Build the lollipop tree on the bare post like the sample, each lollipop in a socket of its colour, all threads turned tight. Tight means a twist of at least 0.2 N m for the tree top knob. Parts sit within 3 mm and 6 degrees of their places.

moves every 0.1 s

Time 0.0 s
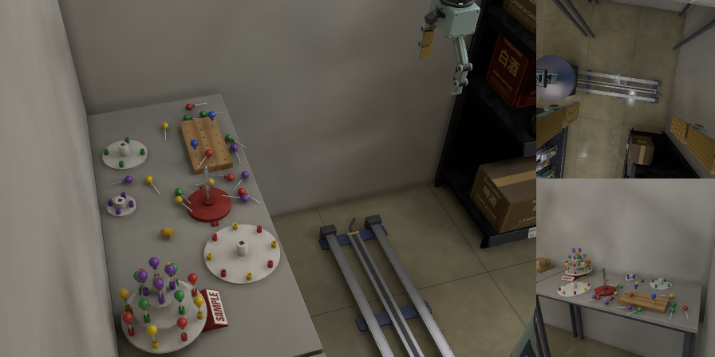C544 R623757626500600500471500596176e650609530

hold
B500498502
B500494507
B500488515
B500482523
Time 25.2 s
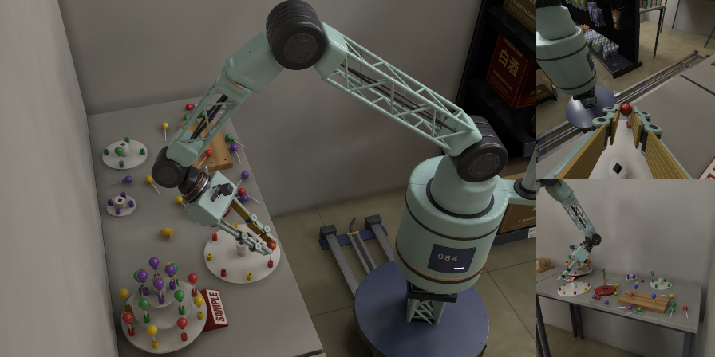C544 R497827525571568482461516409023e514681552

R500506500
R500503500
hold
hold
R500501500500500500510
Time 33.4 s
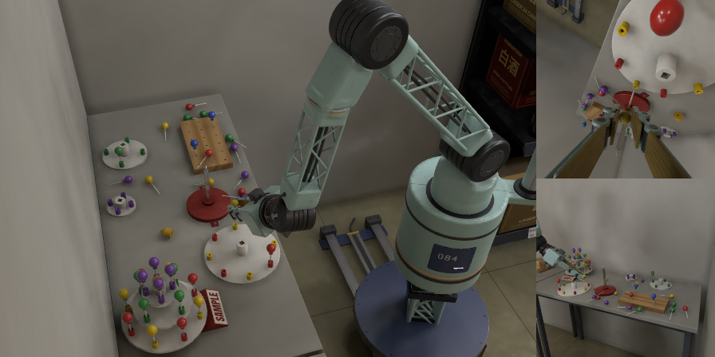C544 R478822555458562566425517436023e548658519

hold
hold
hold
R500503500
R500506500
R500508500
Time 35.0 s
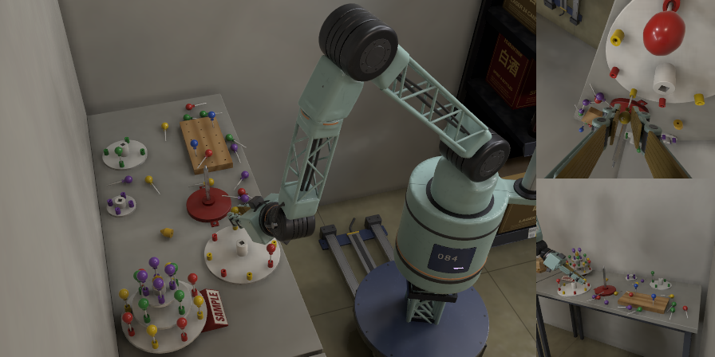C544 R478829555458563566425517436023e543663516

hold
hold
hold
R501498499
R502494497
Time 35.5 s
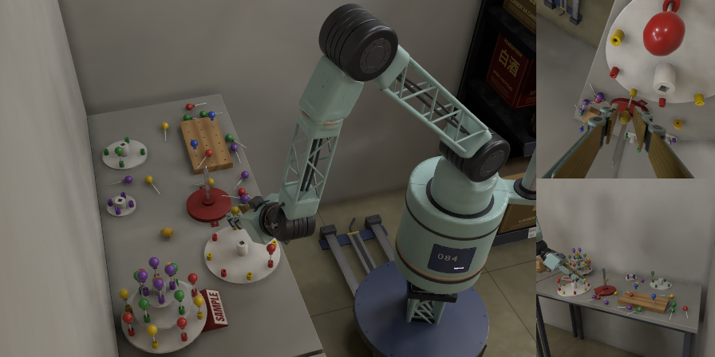C544 R478829555458562566425517436034e543663516

R507486496499501499500
R515477497497502499500
R524477507494505497500
R530486523490508495500
R527496536488510494500
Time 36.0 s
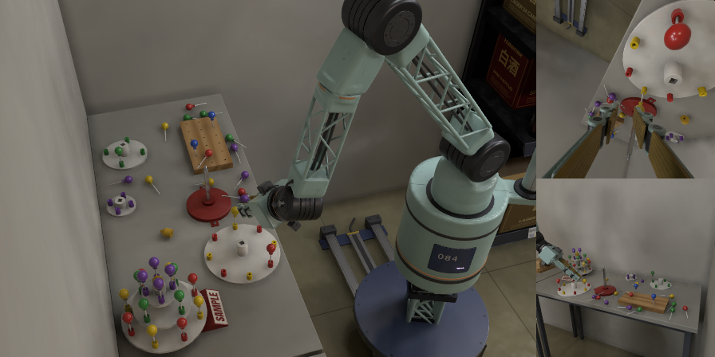C544 R488819558464569562421514440034e555650525

R520502542487511493500
R508506541487511493500
R500507540487510493500
R494509537488510493500
R486511536488510494500
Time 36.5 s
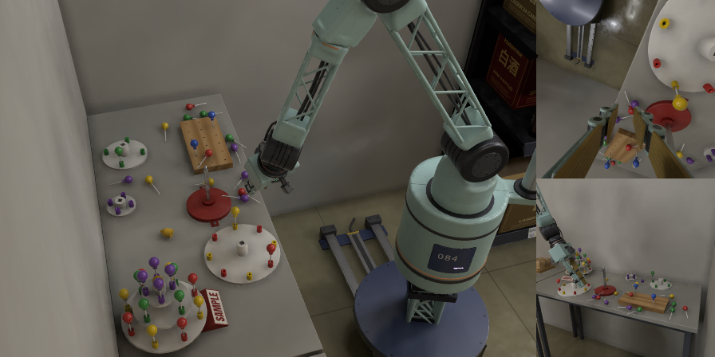C544 R492822579485586548413511452034e555643551

R481513534488510494500
R477516531489509495500
R474520525490508496500
R479520518492506497500
R486517511495504498500
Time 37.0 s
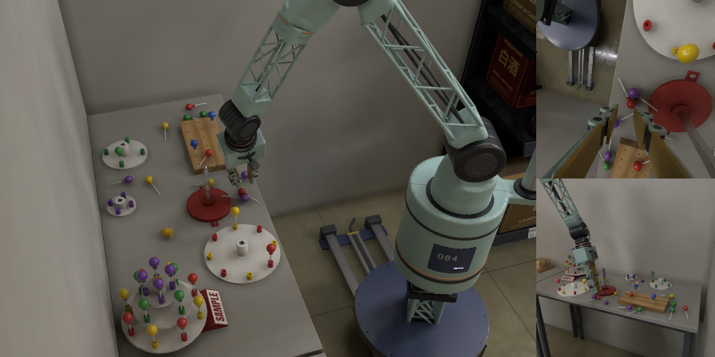C544 R480832595501595531407512465034e542651570

R493512504498502500500
R497508500499500501500
R500504500
hold
hold
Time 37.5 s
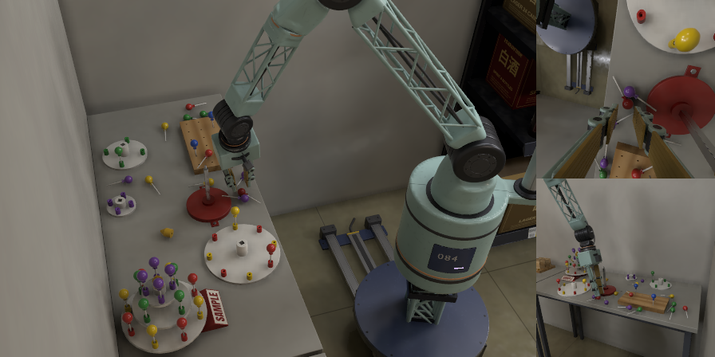C544 R478836596502596528407512467034e538654572

hold
R500507500
R500513500
R500513500
R500509500
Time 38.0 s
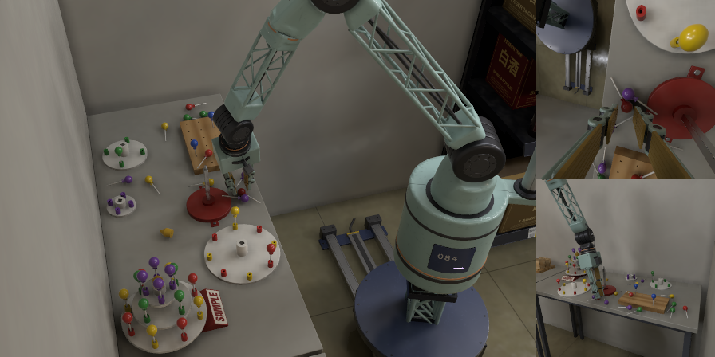C544 R478840596502596528407512467034e535657572

R500506500
R500504500
hold
R500501500
hold
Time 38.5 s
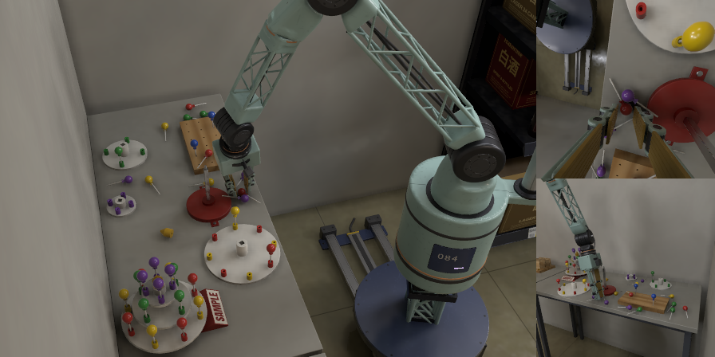C544 R478842596502596528406512467034e534658572

R500500500500500500466
hold
hold
hold
hold
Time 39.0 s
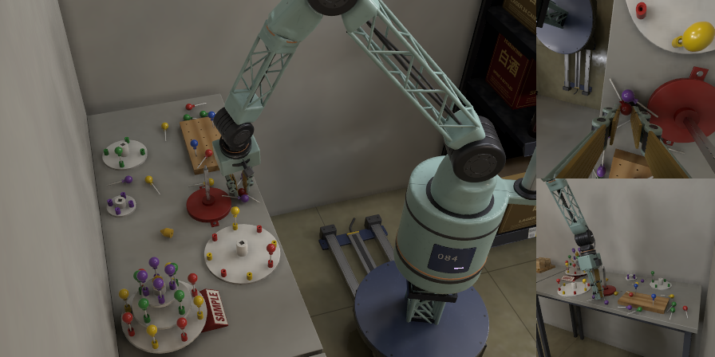C544 R478842596502596528406512467024e534658572

hold
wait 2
R500495500
R500487499
R500473497502500503500
R500461493504501506500
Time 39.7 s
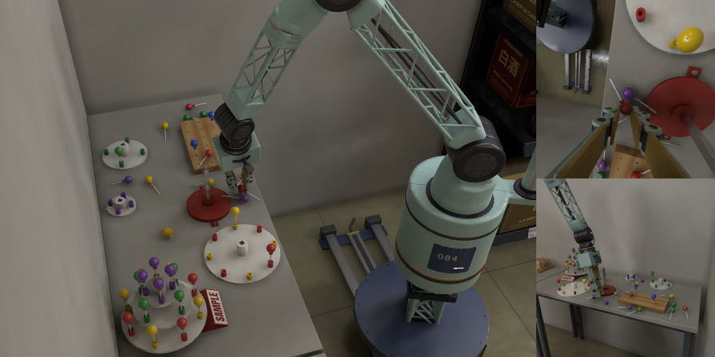C544 R478836595500596529406510467023e539654571

R501458483507501510500
R499463473509500513500
R499471468510500514500
R499479468509501513500
R498485467508501513500
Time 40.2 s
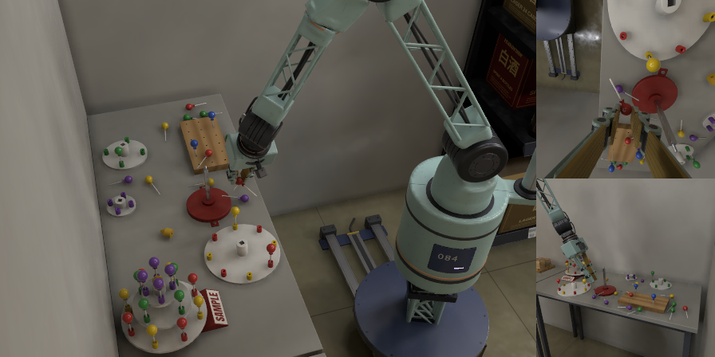C544 R478817582478588543406492468023e556642556

R498488466508500513500
R498489465509500514500
R498491464510501515500
R497492462510501516500
R497494461510501516500
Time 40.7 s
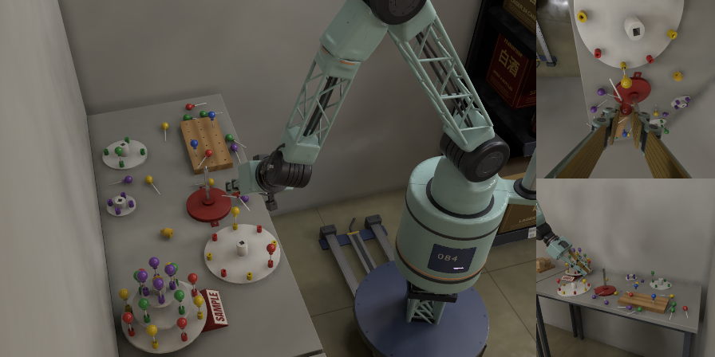C544 R477811562457570556410472466023e559644535

R497495461510500517500
R497497461511500517500
R497499460511501517500
R496501459511501517500
R496502458511501517500
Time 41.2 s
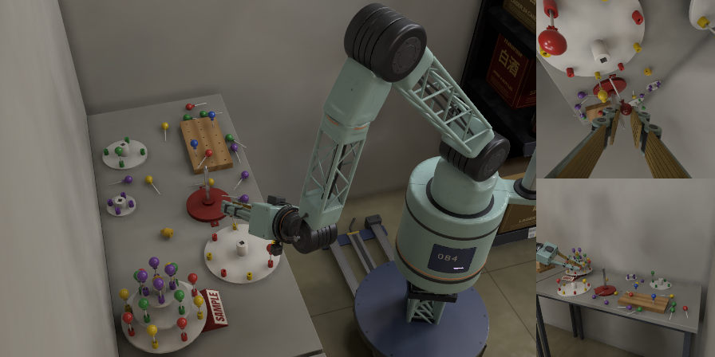C544 R475809540440543567422452460023e554660504

R497504456511500517500
R497508455511500516500
R496514457511500515500
R496519463510500514500
R498521476507500511500
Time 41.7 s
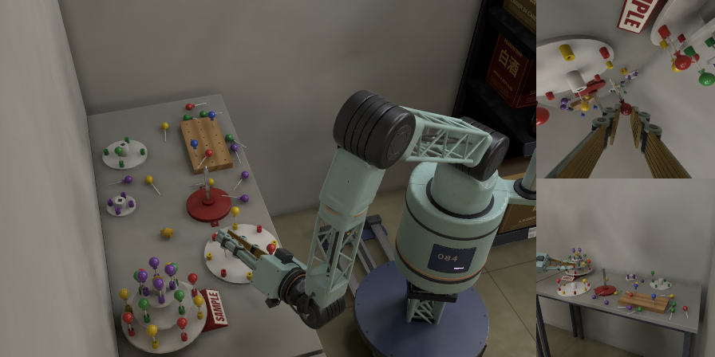C544 R473814516433512573437440452023e548689474

R499520488504499506500
R500515497502499502500
R500509500
R500504501
hold
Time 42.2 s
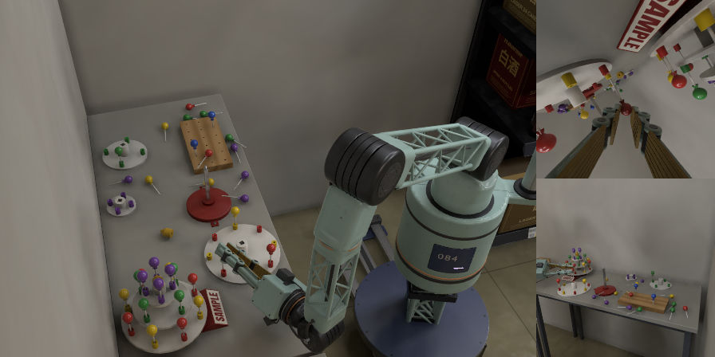C544 R473821513432505573441438448023e545700467

hold
R501503501
R501507501
R500509500
R500509500
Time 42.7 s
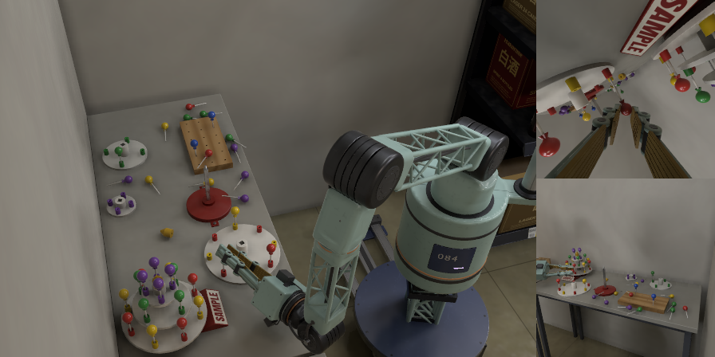C544 R473823513432505573441438449023e544703466

R500509500
R500510500
R500509500
R500506500
R500503500
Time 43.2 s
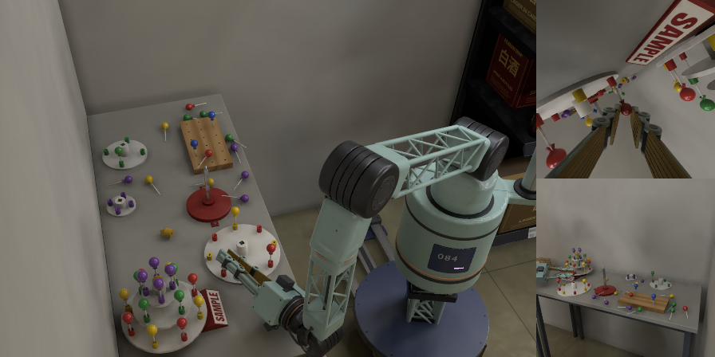C544 R473828513432505573441438449023e542707464

hold
hold
R500500500499500500510
hold
R500500500500500500500
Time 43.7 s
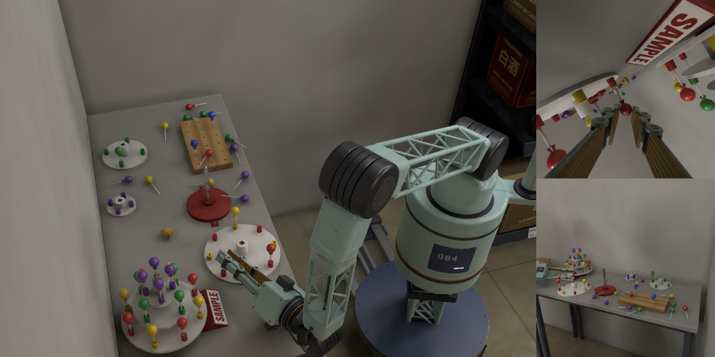C544 R473828513432505573441438449032e542707464

R500500500
hold
R503500497
R506499493
R515495487498501499500
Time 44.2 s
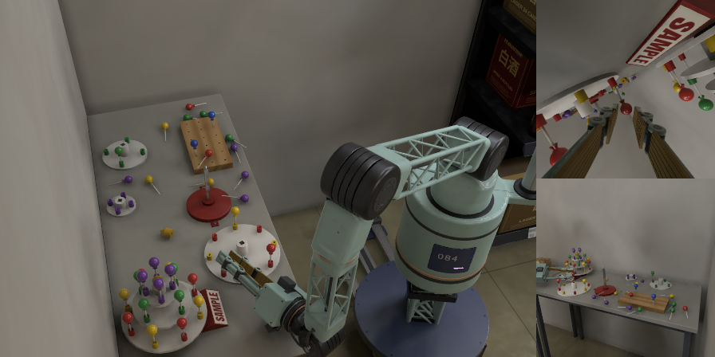C544 R474828511432505573441438449034e544707463

R525490482496502498500
R529482491492504497500
R526475508489505496500
R521472524487506495500
R514476534486507494500
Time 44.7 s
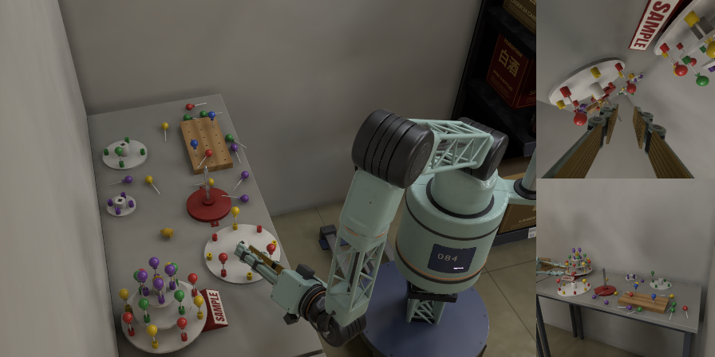C544 R488817512436520574435434462034e557685469

R508482541485508494500
R503488546484509494500
R500493546484509493500
R497497546484509493500
R495500543483508494500
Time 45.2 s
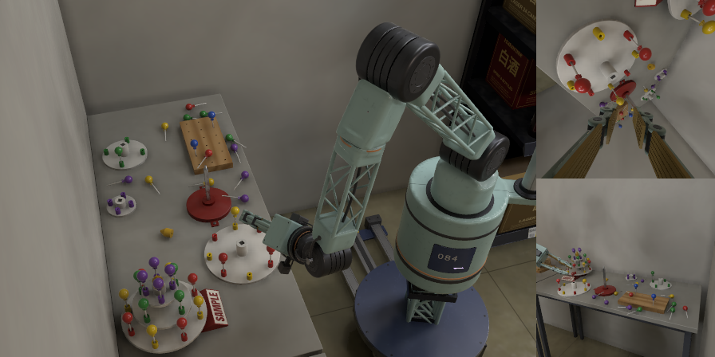C544 R489812536451548573424435491034e559659499

R493503542483507494500
R492504541484507493500
R490506538484507493500
R490507536484507494500
R489507536485506495500
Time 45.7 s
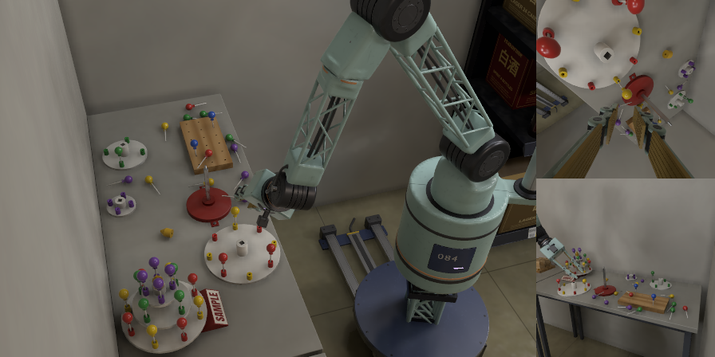C544 R484815557467573560418447520034e558646530

R488508535485506495500
R488510534485506495500
R487511534485506495500
R486512534485506495500
R485512535486506496500
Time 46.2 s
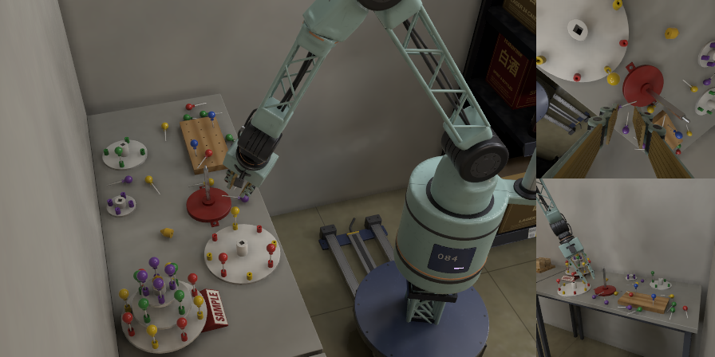C544 R477821576482590539417465543034e553644555

R483513534486505496500
R483513532487505496500
R482513531488505497500
R481514530488505497500
R479516532488505497500
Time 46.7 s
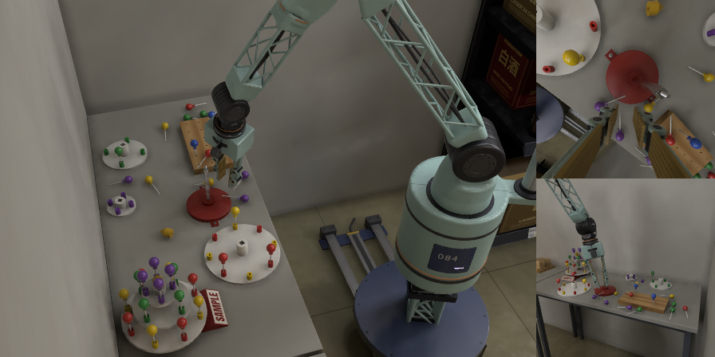C544 R467828594493598517420484558034e543650576

R477517532489505497500
R477516529490504497500
R481513521492502498500
R487510513495502500500
R493507506
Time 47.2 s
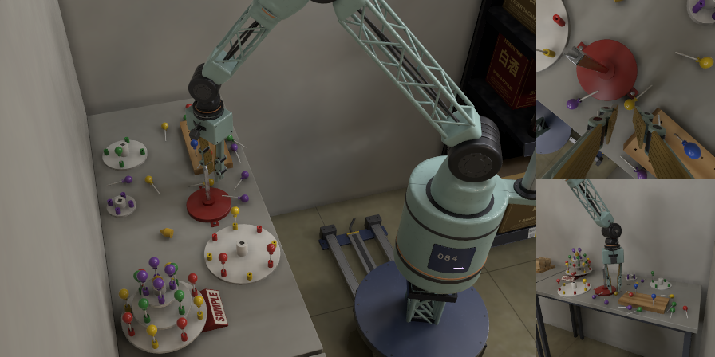C544 R456836608501600500424500565034e531662593

R497505503500500501500
hold
R500500500
hold
hold
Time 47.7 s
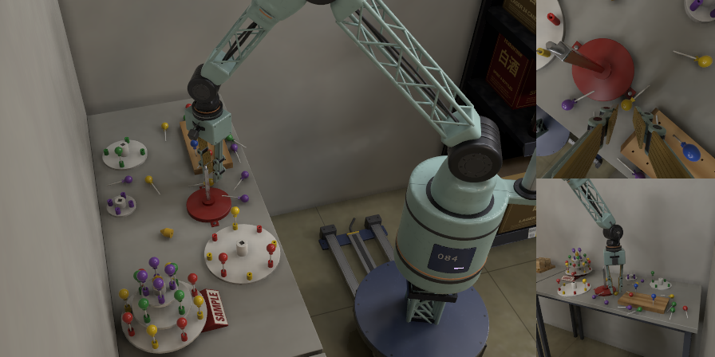C544 R455837608500600500424500565034e531663593

R500506500
R500512500
R499514500
R500510500
R500506500
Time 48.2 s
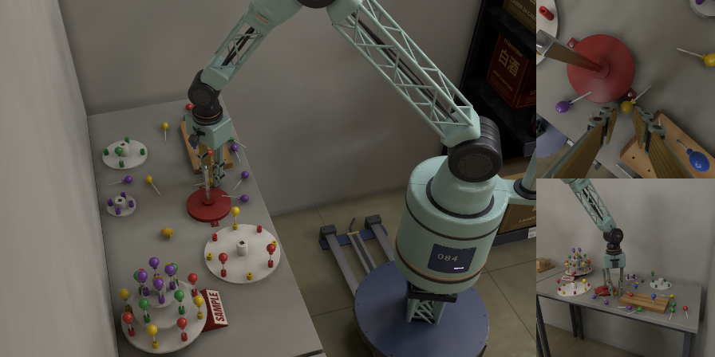C544 R455842608500600500424500565034e528665594

R500503500
hold
hold
R500500500500500500466
hold
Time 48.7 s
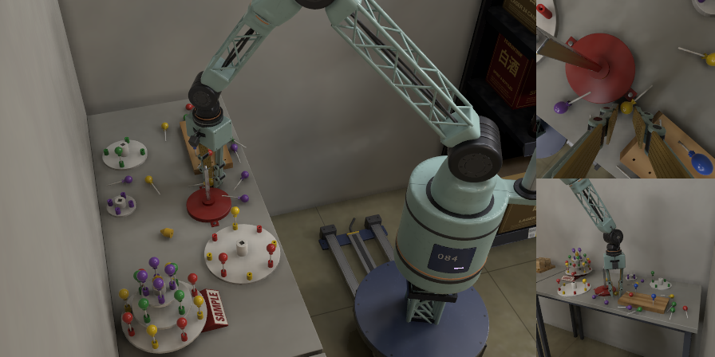C544 R455843608500600500424500565028e527666594

hold
hold
hold
hold
R503496500
R508491500500501499500
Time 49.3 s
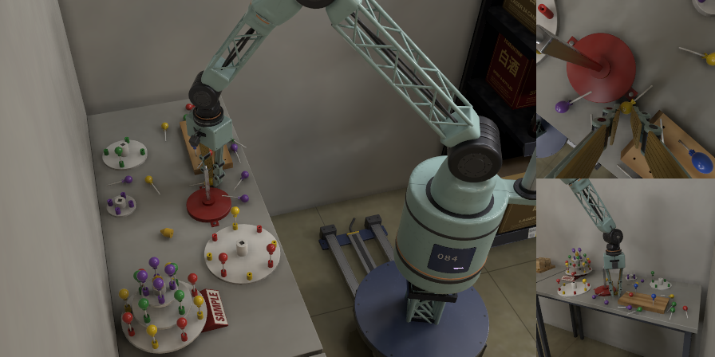C544 R456842608500600500424500565023e528665594

R516483497497504496500
R522480492494507491500
R524480485493508488500
R522483480492509486500
R520487478491510485500
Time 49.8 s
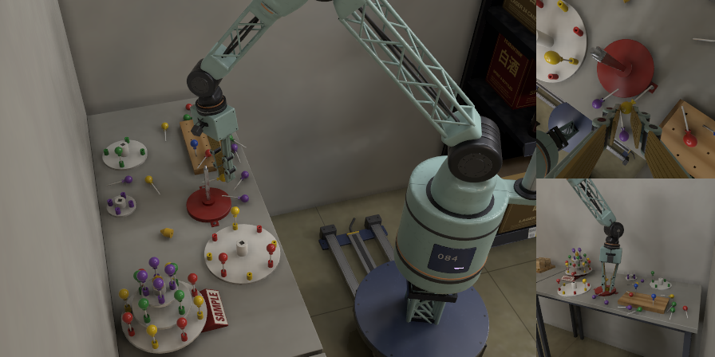C544 R467831602515598489436518575023e533661594

R518489479490510484500
R515490479490510484500
R514491479490510485500
R514492479490511486500
R514492480490511486500
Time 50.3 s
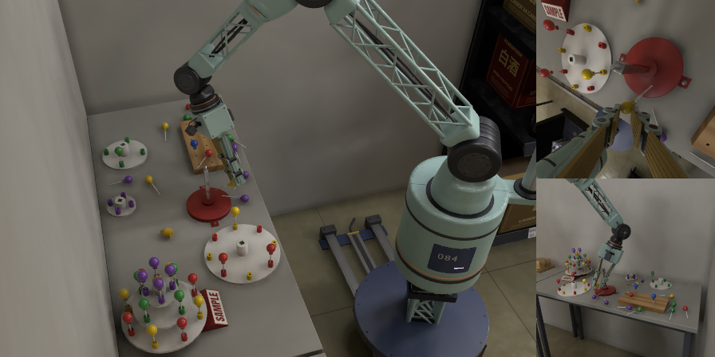C544 R476826590535588470459544580023e527667597

R514493481489510485500
R513494481489510485500
R512493480490511485500
R513493480490511486500
R512494480490511486500
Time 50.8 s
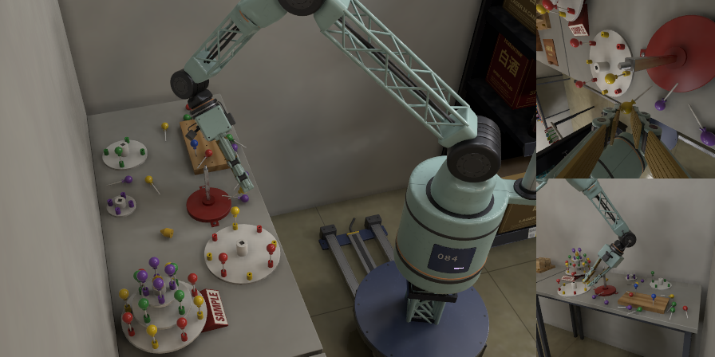C544 R483822580548571448488563576023e521675602

R513494480490511486500
R513495480490510486500
R513494480490510486500
R513495479490511485500
R514495478490511485500
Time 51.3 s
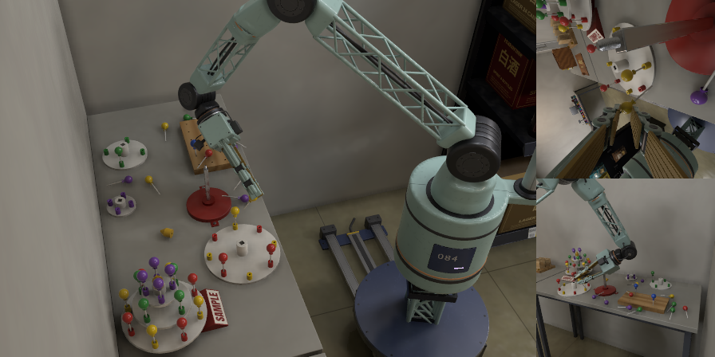C544 R490819568551549429520573565023e516683608

R514495477490511486500
R514495477490511486500
R515496476491510487500
R517496474491510486500
R519497471491510486500
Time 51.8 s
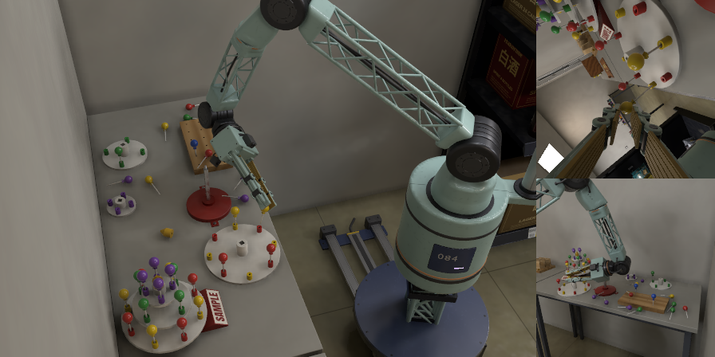C544 R499817555545524414550573546023e512690612

R518500471491510487500
R516504475493508490500
R511507483495506493500
R506508491498503496500
R502507497
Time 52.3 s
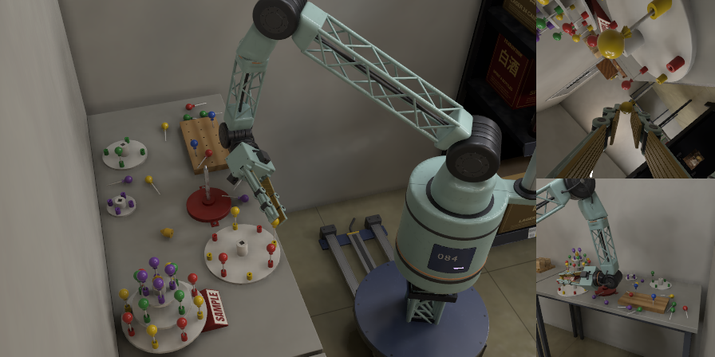C544 R505819545537509407564569533023e507698613

R501504500
hold
R500500500
hold
hold
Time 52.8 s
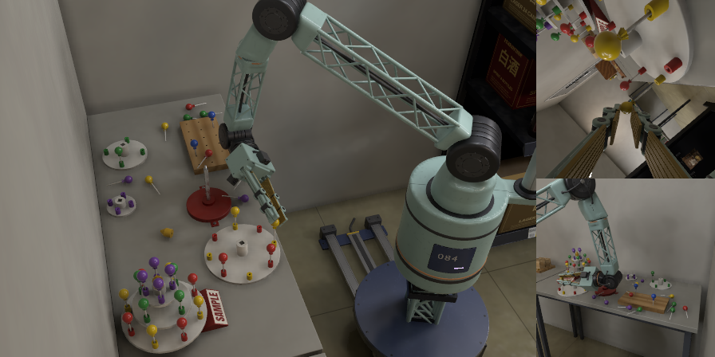C544 R505820545537510408564569533023e507698613

R500503500
R500507500
R500509500
R500509500
R500509500
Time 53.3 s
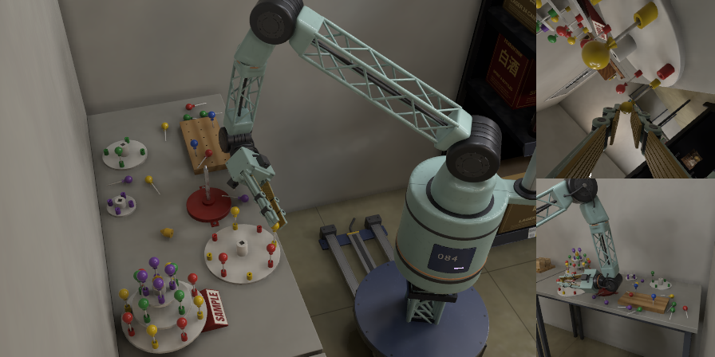C544 R505824545537510408564569533023e505702613

R500509500
R500508500
R500506500
R500504500
hold
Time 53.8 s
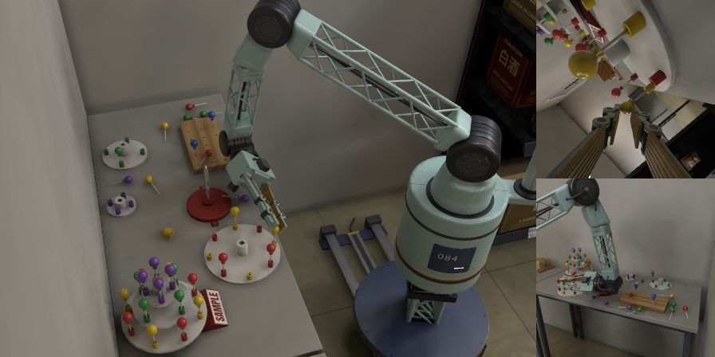C544 R505827545537510408564569533023e503705614

hold
R500500500500500500510
hold
hold
hold
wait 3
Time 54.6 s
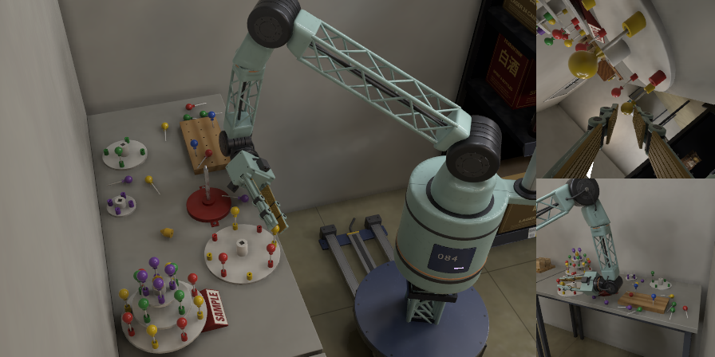C544 R505827545537510408564569533034e503705614

R498500505
R495499511
R491498520504499502500
R489497527508497504500
R488497528512496506500
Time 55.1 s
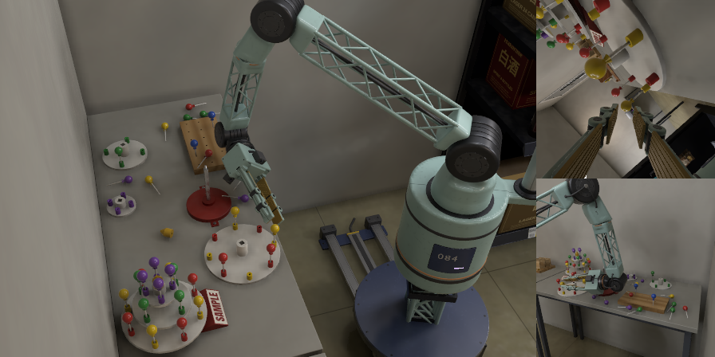C544 R501826553538516409562569538034e506702617

R488500524516495508500
R490500519517494508500
R490501518518494508500
R490502517518494509500
R491501516518494509500
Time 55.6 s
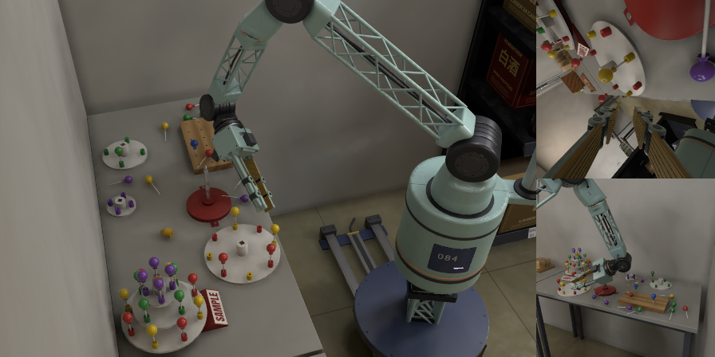C544 R495827565542547422547562563034e516685612

R491502515518495509500
R492502515518494509500
R492502515518494509500
R491503514518494508500
R492503514518494508500
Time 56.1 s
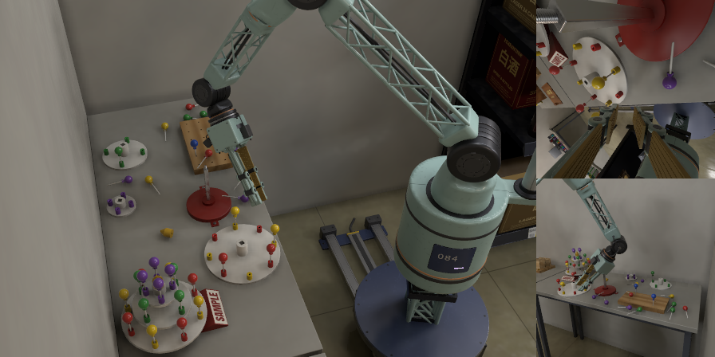C544 R491828573539574446531545584034e525670602

R491505514518494509500
R492504515518494509500
R492505515519495509500
R492507516519494509500
R491507517518494509500
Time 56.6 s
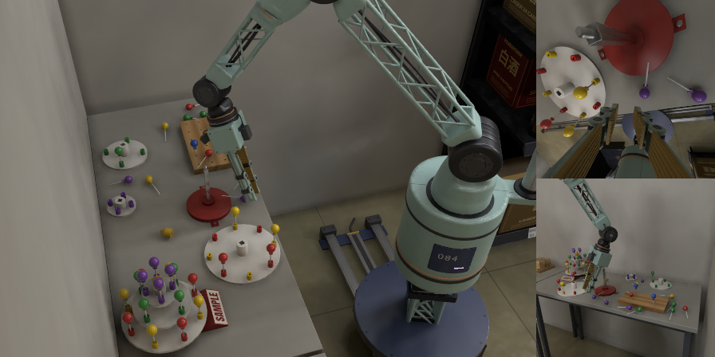C544 R486831582530592476517520596034e533660590

R491509516516495508500
R492510514514496507500
R495509508511497505500
R498507503507498503500
hold
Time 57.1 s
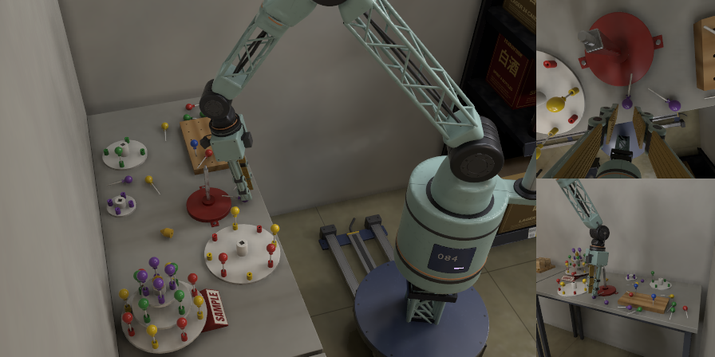C544 R482836588521598497510501599034e534658583

hold
hold
hold
hold
R500508501
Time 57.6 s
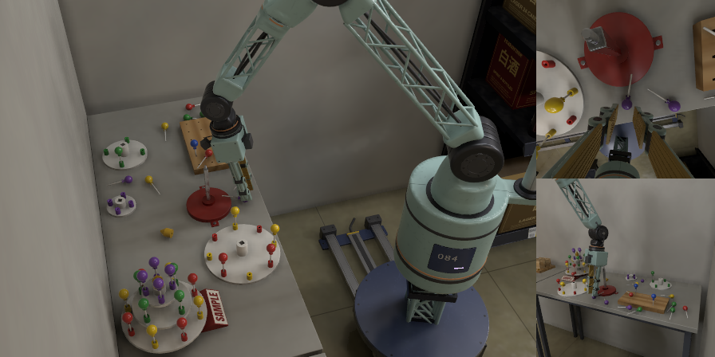C544 R483836588521598498509500600034e534658582

R500514501
R500515500
R501510500
R500507500
R500504500
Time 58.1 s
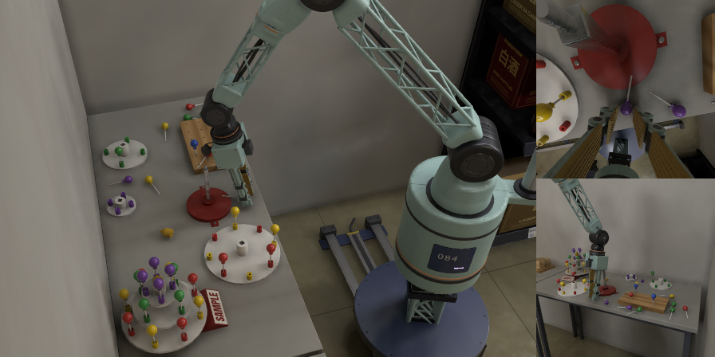C544 R483842588521598498509500600034e530662583

R500502500
hold
hold
R500500500500500500466
hold
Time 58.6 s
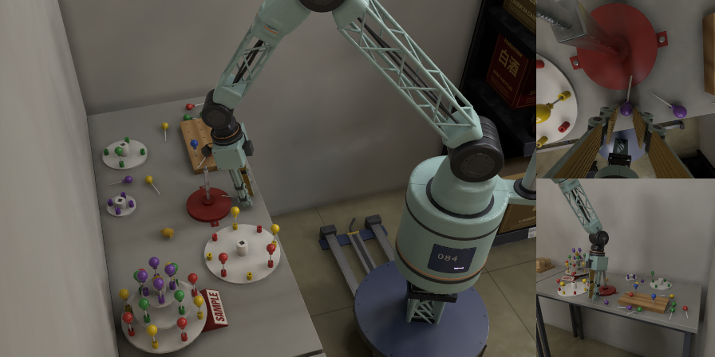C544 R483843588521598498509500600031e530662583

hold
hold
hold
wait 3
R500494500
R498488502500501500500
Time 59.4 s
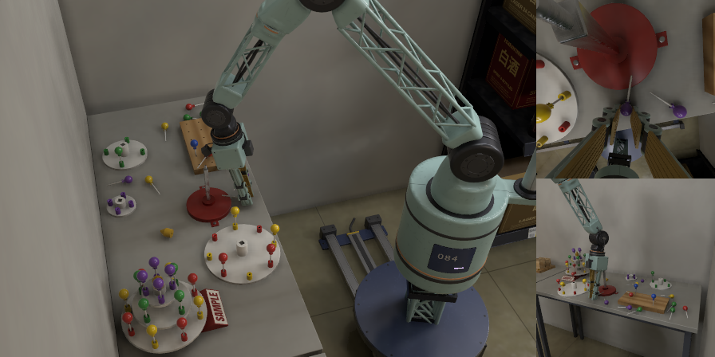C544 R483842588521598498509500600023e531661583

R489482511500504499500
R478480521499508498500
R467482527498511497500
R460487529498513497500
R454494526498514497500
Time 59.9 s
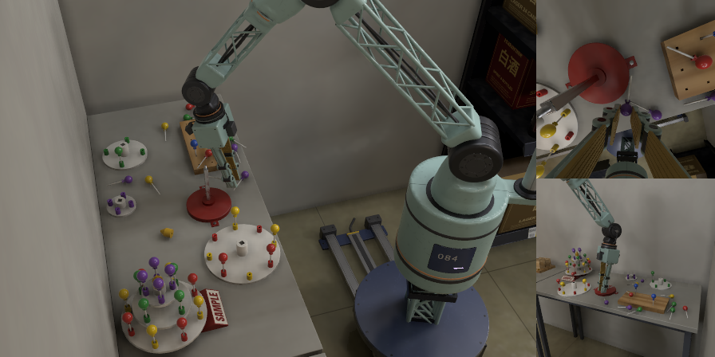C544 R469832599524597492526502597023e529664591

R450496521498515497500
R447499513498517497500
R446502505498518498500
R447505494497518498500
R449506484497519498500
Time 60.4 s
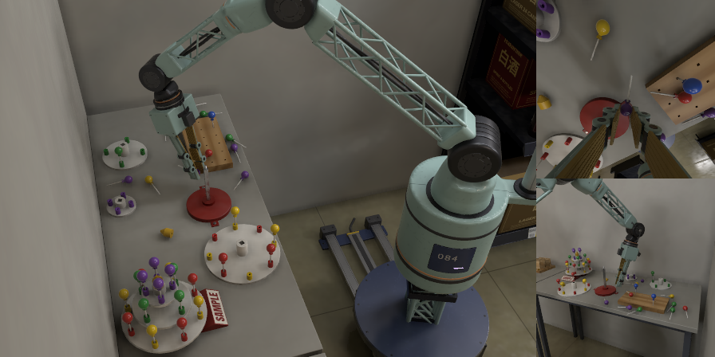C544 R441831604527594480554502584023e513684599

R453508473497519498500
R460509464497518499500
R467510457497518499500
R473510453496518499500
R480510452496516499500
